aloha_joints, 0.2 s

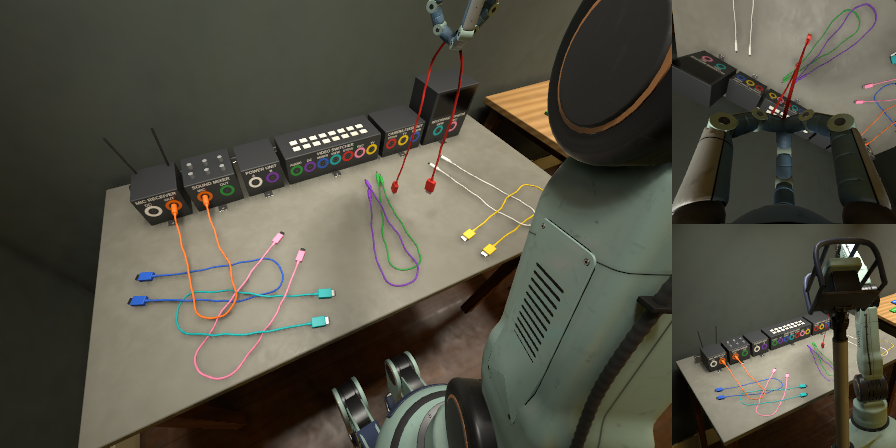R joints 29 7 58 7 93 -117, 441 -206 418, 19 -8 -98, 2 100 -8, 0, tips 0 -9 133, 6 4 133, -6 4 134. Torso joints 166. Base. Camera 48 180 589, 56 -25 -79, -41 -91 0
[0.510, 0.121, 1.019, 0.114, 1.625, -2.036, 0.00, 0.000, -0.009, 0.133, 0.006, 0.004, 0.133, -0.006, 0.004, 0.134, 0.166, 0.000, 0.000, 0.000]

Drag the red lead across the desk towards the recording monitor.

[0.551, 0.129, 1.079, 0.121, 1.561, -2.083, 0.00, 0.000, -0.003, 0.128, -0.002, -0.001, 0.126, 0.003, -0.002, 0.126, 0.166, 0.000, 0.000, 0.000]
